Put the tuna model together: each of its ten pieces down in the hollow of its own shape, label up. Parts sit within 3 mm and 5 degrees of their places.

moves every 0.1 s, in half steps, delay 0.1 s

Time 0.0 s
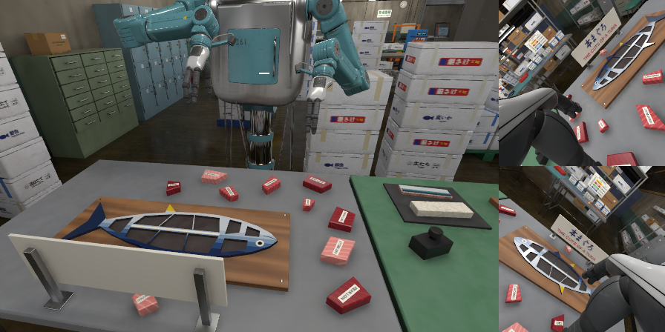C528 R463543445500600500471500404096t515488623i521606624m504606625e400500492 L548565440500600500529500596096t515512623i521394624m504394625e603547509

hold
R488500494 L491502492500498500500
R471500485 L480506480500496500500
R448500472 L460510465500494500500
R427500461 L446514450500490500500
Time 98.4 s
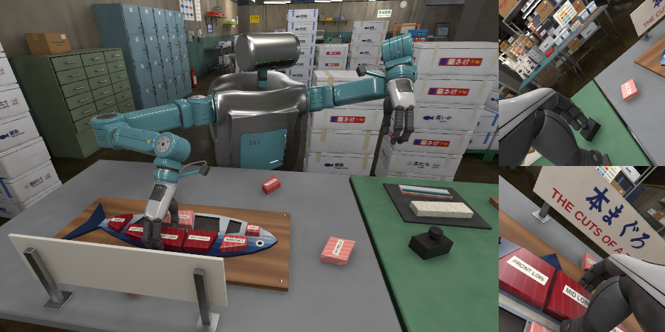C528 R447613368500600500469500405054t515512624i521581626m504581625e393566432 L592562405500600500504500600045t515484624i521423626m504423626e632545483

R500498500t500499500i500501500m500502500
R500480500501500504500t500498500i500502500m500502500
R500462497502498506500t500498500i500503500m500503500
R500450490502482506500t500497500
R495450481502462506500t500498500
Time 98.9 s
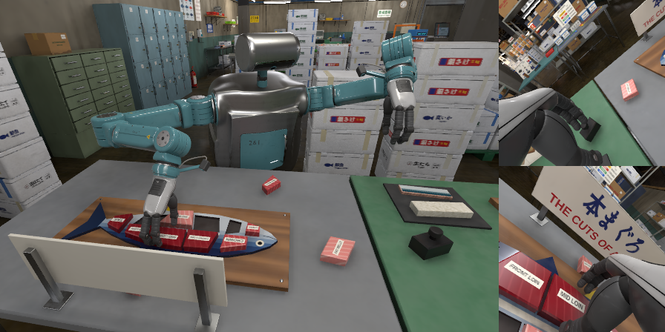C528 R447608367498600501471500404059t515510624i521583626m504584625e394565432 L592562405500600500504500600045t515484624i521423626m504423626e632545483

R491464472501444507500t500499500
R489478466499434506500
R487488464499432506500
R487492464498430507500
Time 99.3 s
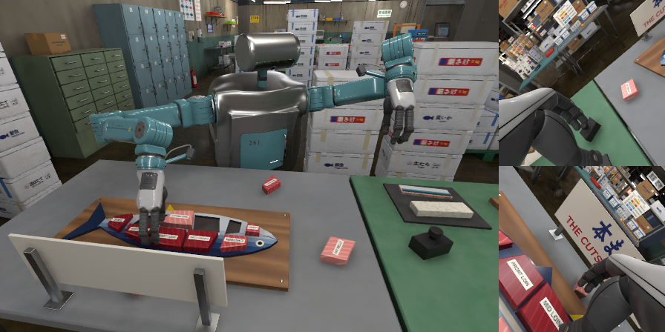C528 R445601361493600499512500401061t515509624i521584626m504585625e392564434 L592562405500600500504500600045t515484624i521423626m504423626e632545483

R487496464498430507500e500494500
R487498464496430505500
R489498466494430505500
R489502466494430505500
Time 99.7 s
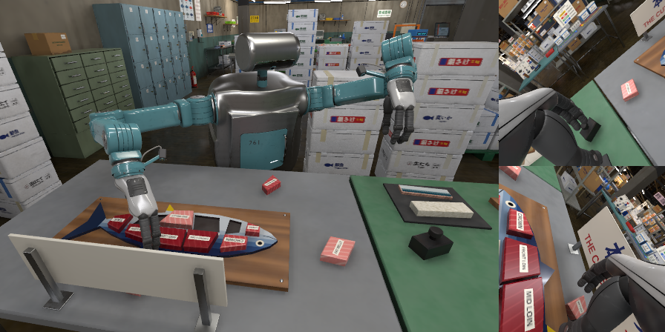C528 R442600354490599493559500419061t515508624i521584626m504585625e392563434 L592562405500600500504500600045t515484624i521423626m504423626e631545483

R487504464494430505500
R487508464494430505500
R489508466492432503500
R490512470492436503500
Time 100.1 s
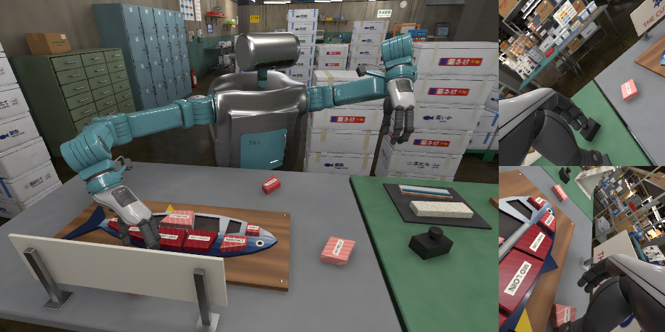C528 R440601346493599485591500458061t515508624i521584626m504585625e397565428 L592562405500600500504500600045t515484624i521423626m504423626e632545483

R489516473492444503500
R490520477492454503500
R492526483492468503500
R495530491494482502500
